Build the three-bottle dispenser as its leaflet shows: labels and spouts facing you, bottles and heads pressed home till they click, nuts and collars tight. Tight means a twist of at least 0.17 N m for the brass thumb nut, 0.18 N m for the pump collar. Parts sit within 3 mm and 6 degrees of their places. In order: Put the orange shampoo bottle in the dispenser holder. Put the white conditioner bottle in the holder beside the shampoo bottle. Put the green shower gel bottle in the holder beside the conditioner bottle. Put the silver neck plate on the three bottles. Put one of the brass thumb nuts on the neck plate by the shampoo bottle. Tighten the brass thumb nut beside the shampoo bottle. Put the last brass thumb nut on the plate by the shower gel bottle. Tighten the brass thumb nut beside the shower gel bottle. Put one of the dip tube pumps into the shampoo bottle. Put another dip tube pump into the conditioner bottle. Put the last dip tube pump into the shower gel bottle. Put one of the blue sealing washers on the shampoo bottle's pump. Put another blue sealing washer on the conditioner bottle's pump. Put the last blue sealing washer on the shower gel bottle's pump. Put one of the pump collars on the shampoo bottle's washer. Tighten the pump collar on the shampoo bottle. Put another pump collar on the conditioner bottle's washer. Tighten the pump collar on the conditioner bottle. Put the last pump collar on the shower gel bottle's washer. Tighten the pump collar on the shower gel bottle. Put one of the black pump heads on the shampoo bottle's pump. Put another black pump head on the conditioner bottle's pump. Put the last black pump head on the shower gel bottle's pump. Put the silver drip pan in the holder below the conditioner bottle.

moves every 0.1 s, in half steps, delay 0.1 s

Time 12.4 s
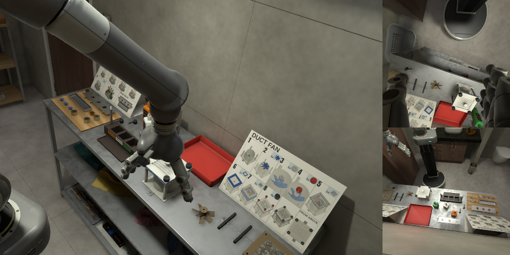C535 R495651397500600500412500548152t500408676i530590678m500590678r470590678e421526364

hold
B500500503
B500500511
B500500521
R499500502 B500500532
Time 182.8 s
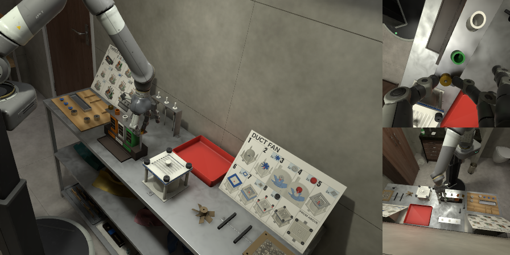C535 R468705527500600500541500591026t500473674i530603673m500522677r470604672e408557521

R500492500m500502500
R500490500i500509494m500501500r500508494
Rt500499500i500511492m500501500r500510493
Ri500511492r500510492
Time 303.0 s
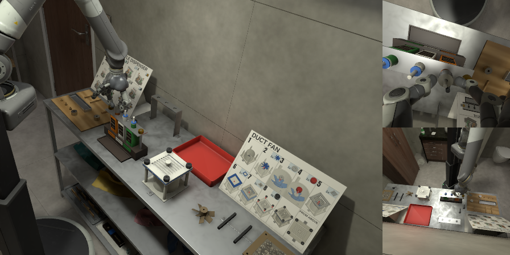C535 R435699561500600500407500536037t500468676i530624657m500529678r470620661e394548524

R498500499500398500500r500503497
R500500500500400500500
R500502500500414500500r500503497e531506468
R500506500500434500500r500503497e536510465
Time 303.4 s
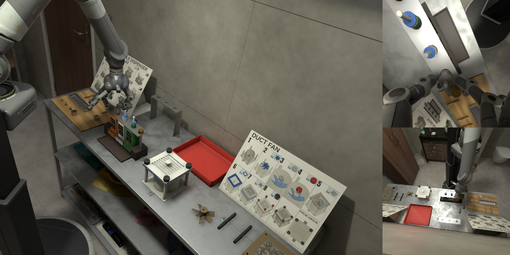C535 R435700560500600500411500454037t500468676i530624657m500529678r470618663e400548517

R500504500500464500500r500503497
Rr500503497
Rr500504496
hold
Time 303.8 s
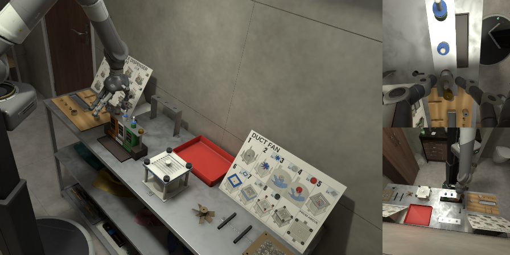C535 R435700561500600500420500440037t500468676i530624657m500529678r470616665e403549514

Rt500505499m500496500r500509492
hold
Rt500506500m500496500
Rt500501500m500499500
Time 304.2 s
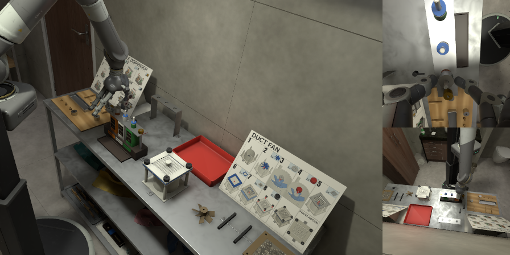C535 R435700561500600500420500441029t500473676i530624657m500525678r470619662e403549514

Rt500503499i500498502m500495498r500504496
Rt500506498i500494505m500489497r500500499
R500500500500504500500t500509497i500493506m500486495r500496503
R500500500500526500500i500492506m500487496r500494504e508502493
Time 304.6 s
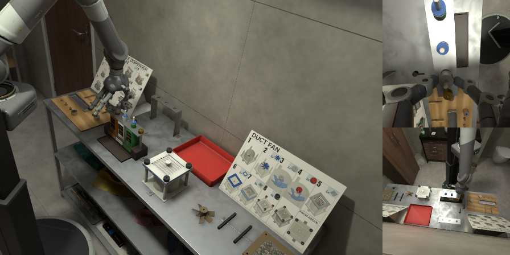C535 R434700560500600500419500442026t500474675i530620661m500523677r470615665e403549514

R500500500500554500500t500509497i500492506m500487496r500495503
R500500500500580500500i500492506r500497502
R499500502500598500500i500492505
R499500502500606500500i500492505
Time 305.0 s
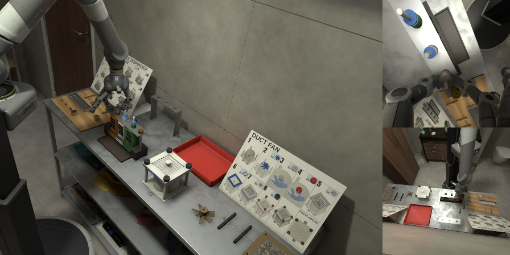C535 R434700561500600500400500495026t500474675i530611668m500523677r470605672e401549517

R500500500500606500500i500492505r500503498
R500500500500604500500i500492505
R502500501500606500500i500492505
R502500501500606500500i500493504r500503498
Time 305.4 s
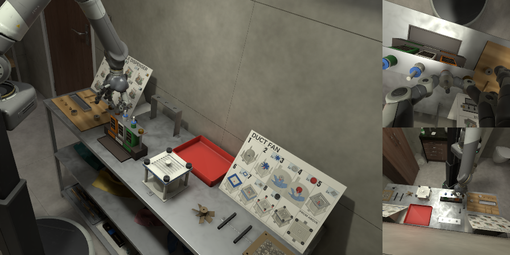C535 R435700561500600500428500570026t500474675i530601674m500523677r470605672e395549523

R502500501500604500500
R502500501500604500500
R502500501500606500500
R502500501500606500500e466506537
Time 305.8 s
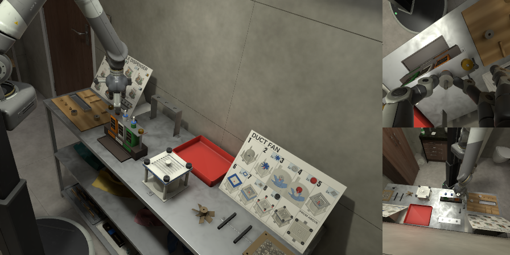C535 R435700561500600500502500600026t500474675i530597676m500523677r470605672e389549530

R502500501500604500500
R502500501500604500500
R503500500500606500500
R501500498500606500500
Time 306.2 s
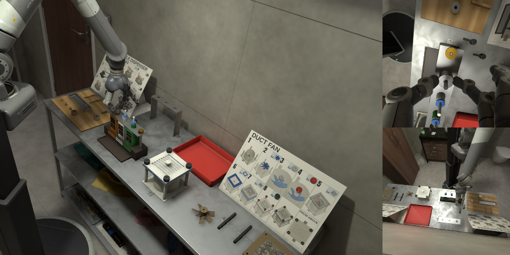C535 R435700561500600500575500567026t500473675i530597676m500522677r470605672e382551537

R501500498500604500500
R501500498500604500500
R501500498500602500500
R501500498500588500500
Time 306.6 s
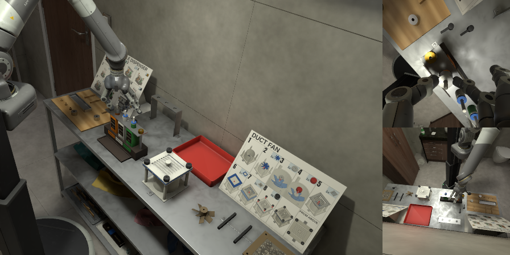C535 R435701561500600501600500493026t500473675i530597676m500522677r470605672e375554545

R501500498500566500500
R501500498498536499500
hold
R500500500500500500500
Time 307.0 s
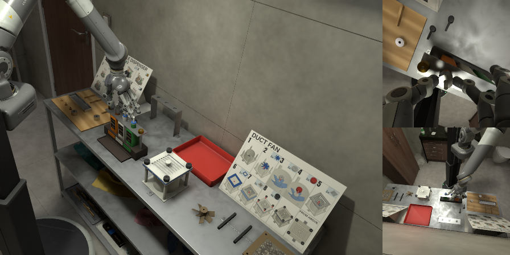C535 R435701560500600500592500461026t500473675i530597676m500522677r470605672e372556548

hold
R501500498500498500500t500507498m500491497r500502499
R500498500500492500500t500502499m500497499r500501500
R502496501500482500500t500499500m500501500
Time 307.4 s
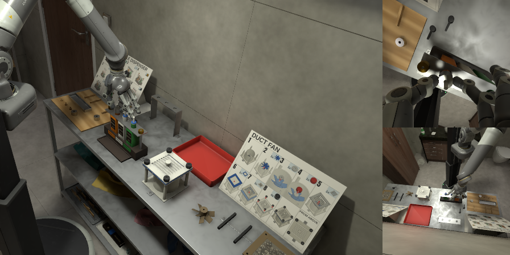C535 R435700560500600500594500465027t500473675i530597676m500523677r470606671e372556547

R503496500500462500500t500498500m500502500
R500494500500442500500t500497500m500503500
R498496499500420500500
R500500500500404500500i500502499m500503500r500502499
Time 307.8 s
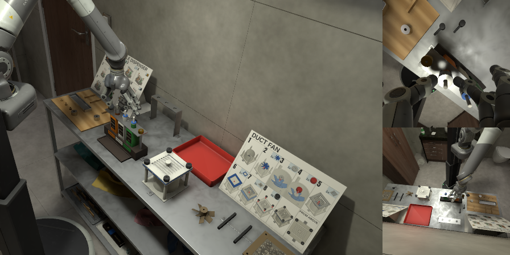C535 R435700561500600500600500506032t500470675i530597676m500526677r470605672e376553543

R500500500500398500500
R499500502500396500500i500514492m500502500r500509494
R499500502500396500500i500516490e526490474
R500500500500396500500i500516490m500502500r500508494
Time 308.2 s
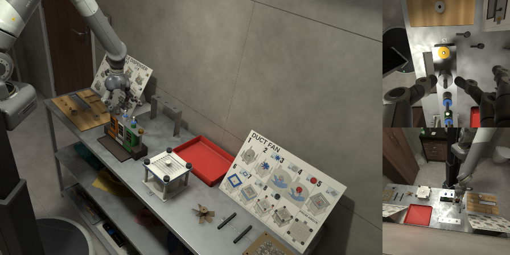C535 R435700561500600500557500582035t500469675i530610668m500528677r470612667e383550536

R499498502500396500500i500514490r500507494
R498498499500398500500i500511491m500501501r500508494
R498500499500398500500i500507494r500510492
R500500500500398500500t500499500i500504496
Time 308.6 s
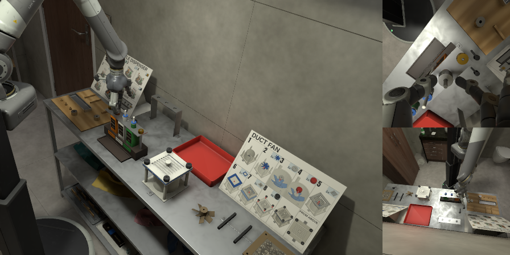C535 R435700561500600500490500600037t500469675i530620661m500529678r470620661e389548529

R500500500500398500500i500505496
R500500500500398500500
R498500499500396500500
R498500499500398500500
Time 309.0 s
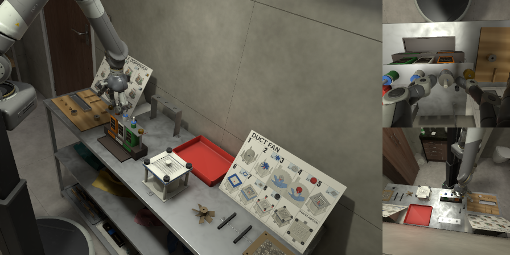C535 R435700561500600500421500562037t500469675i530624657m500529678r470624657e396548522

R498500499500398500500
R500500500500398500500
R500500500500398500500e520504475
R501500498500400500500
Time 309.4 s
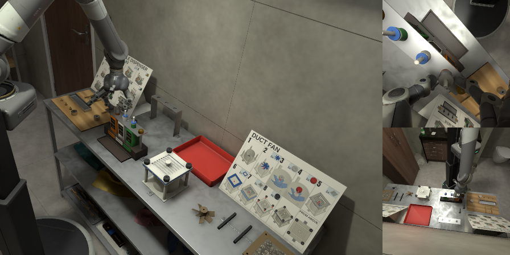C535 R435700561500600500401500487038t500468675i530625657m500529678r470624657e401549516

R500504497500414500500
R498506499500434500500e528510474
R500504500500464500500
hold
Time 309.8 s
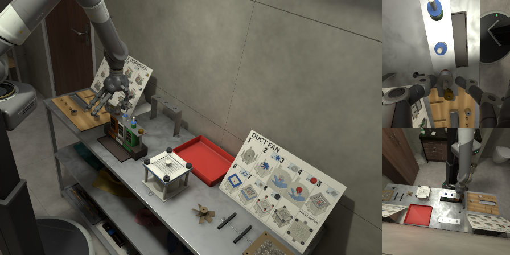C535 R435701560500600500420500440038t500468675i530625657m500529678r470624657e406551511

hold
hold
Rt500503501m500495500
Rt500504501m500494500
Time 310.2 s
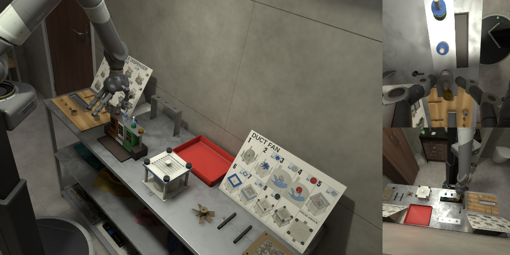C535 R435701560500600500420500440036t500469676i530625657m500529678r470624657e406551511

Rt500504500
Rt500502500m500499500
Rt500504499i500498502m500494498
Rt500507498i500495505m500489496r500496503
Rt500510497i500493506m500484495r500492507
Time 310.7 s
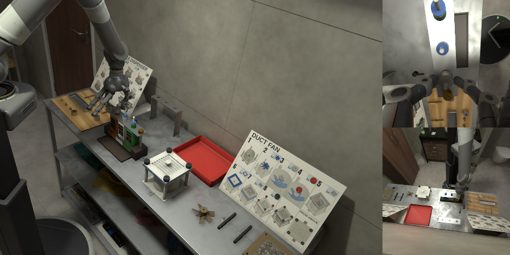C535 R435701560500600500420500441028t500472676i530624657m500524678r470624658e406551511

Ri500492507
R500500500500504500500t500509497i500492506m500485495r500492506
R500500500500526500500i500492506r500492506
R499500502500554500500i500492506m500486495r500493505
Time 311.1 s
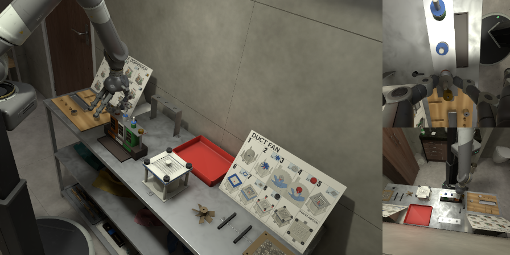C535 R435701560500600500417500444026t500473676i530615665m500523678r470615665e405550512

R499500502500580500500i500492505r500492505
R499500502500598500500
R500500503500604500500i500497502r500494503
R500500503500606500500i500495503r500494503
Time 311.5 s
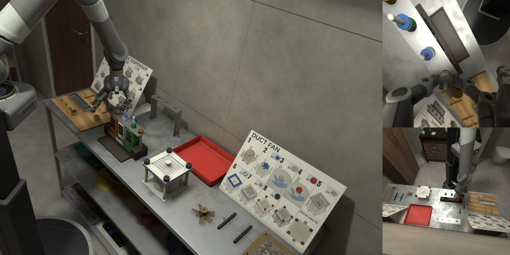C535 R434701560500600500400500505026t500474676i530606671m500523678r470606671e401549517

R502500501500606500500r500494503
R502500501500606500500i500498501r500493503
R502500501500606500500i500499500r500494503
R502500501500606500500
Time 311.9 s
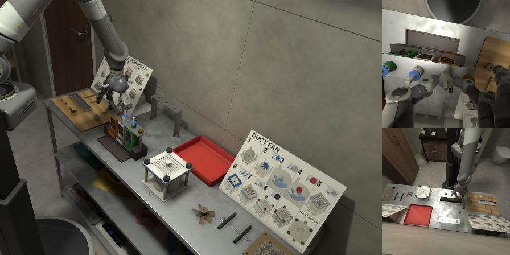C535 R434701561500600500436500577026t500474675i530603673m500523678r470598675e395549523

R502500501500604500500i500498501r500497501
R502500501500604500500i500496502
R503500500500604500500
R503500500500606500500
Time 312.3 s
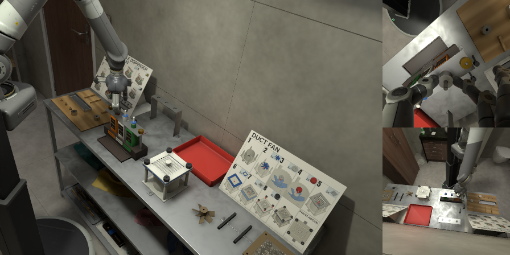C535 R435701561500600501522500598026t500473676i530599675m500522678r470594676e390549530

R503500500500606500500
R503500500500606500500i500498501
R501500498500604500500
R501500498500604500500e463514540
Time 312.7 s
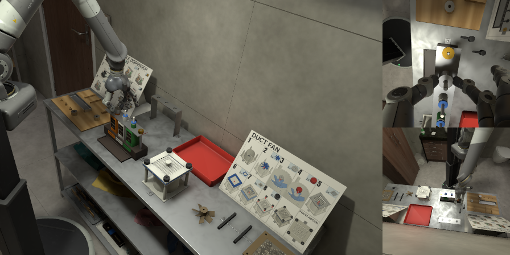C535 R435701561500600501581500559026t500473676i530598675m500522678r470594676e383551537

R501500498499606502500
R501500498500602500500
R500500497500586500500
R500500497500566500500
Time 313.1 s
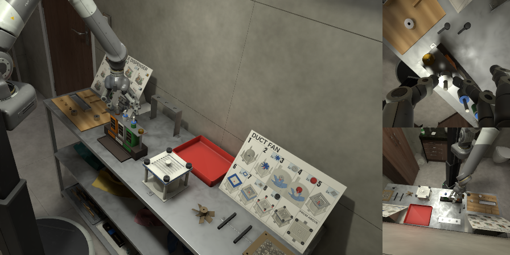C535 R435701561500600501599500484026t500473676i530597676m500522678r470594676e376554545

R501500498498536499500
R500500500498510499500
R500500500500500500500
hold
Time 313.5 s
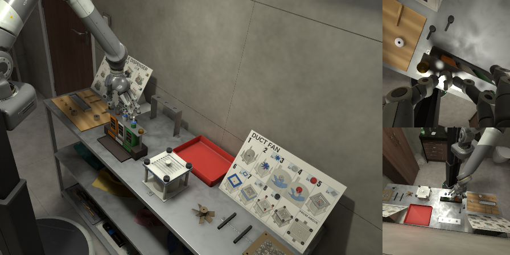C535 R435701561500600500592500461026t500473676i530597676m500522678r470594676e374555547

Rt500507498i500499500m500490497
R500498500500492500500t500503499m500496499
R501496498500482500500t500499500i500501500m500501500
R501496498500462500500t500498500i500501500m500502500
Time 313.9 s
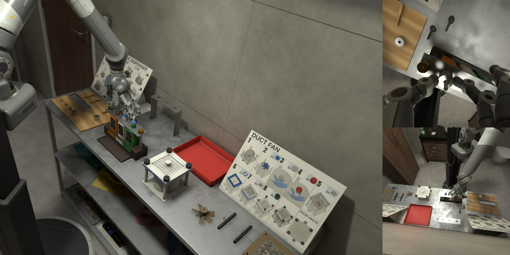C535 R435701561500600500594500466027t500473676i530596676m500523678r470594676e375555546

R500494500500442500500t500497500m500503500
R500496500500420500500t500497500m500503500
R500498500500404500500
R500500500500398500500i500505497m500503500r500506498
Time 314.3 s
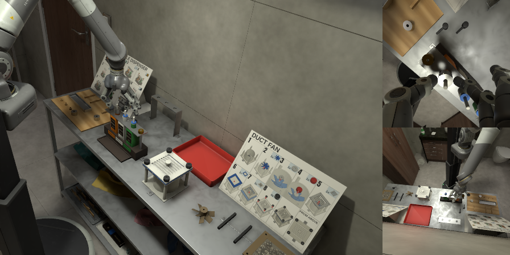C535 R435700560500600500599500516033t500469676i530597676m500526678r470594676e380552540

R499500502500396500500i500515491r500515492
R499500502500396500500i500516490m500502500r500517491
R499498502500398500500i500516489r500516490
R500498500500398500500i500514489m500501500r500515489
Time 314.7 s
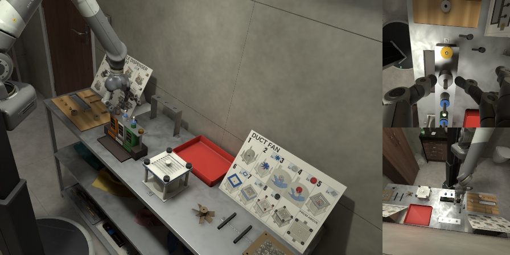C535 R435700561500600500557500582037t500468676i530611668m500528678r470609669e386549532

R500500500500396500500i500511491r500512491
R498500499500396500500r500509493
R498500499500398500500i500504497
R498500499500398500500
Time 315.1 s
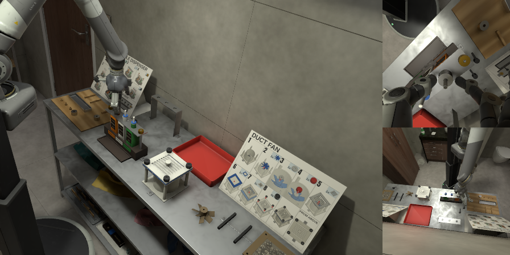C535 R435700561500600500471500596037t500468676i530624658m500529678r470624657e393548525

R500500500500398500500
R500500500500398500500
R500500500500396500500
R498500499500396500500e520502478
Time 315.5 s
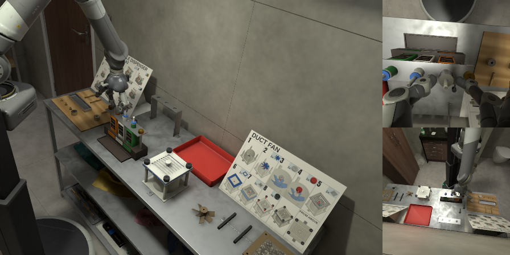C535 R435700561500600500416500554037t500468676i530625657m500529678r470624657e399549519

R498500499500398500500
R498500499500398500500
R501500498500400500500
R501504498500414500500
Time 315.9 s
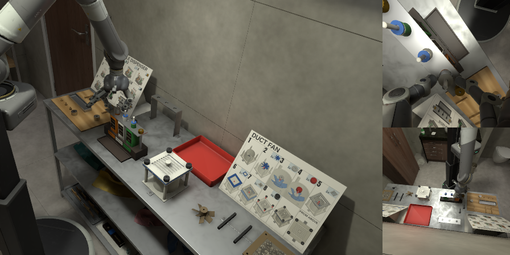C535 R434700560500600500403500477037t500468676i530625657m500529678r470624657e404550513

R500506500500436500500
R499504502500464500500
hold
hold
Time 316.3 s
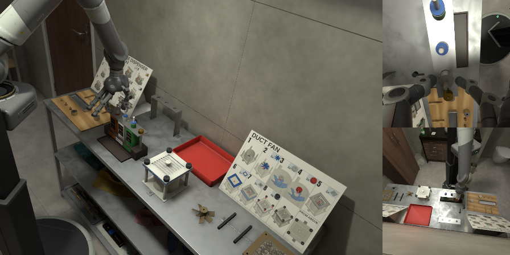C535 R434701560500600500420500440037t500468676i530625657m500529678r470624657e407551511

Rt500504500m500496500
Rt500505500m500495500
Rt500505500m500495500
Rt500505500m500495500
